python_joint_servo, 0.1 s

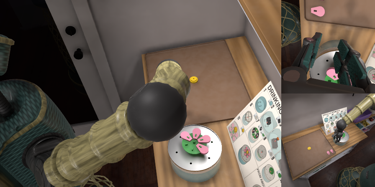R joints 154 37 23 130 -58 -52 7, 555 -233 173, 1 0 -100, 71 -70 0, 38. Torso joints 628. Base. Camera 90 -832 1142, 33 59 -74, 76 -63 -16
arm.servo_j([2.686, 0.643, 0.397, 2.265, -1.006, -0.905, 0.115])
arm.gripper.move(0.038)
torso.move(0.628)
base.move(0.000, 0.000, 0.000)

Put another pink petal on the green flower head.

arm.servo_j([2.683, 0.530, 0.379, 2.238, -0.906, -0.824, 0.454])
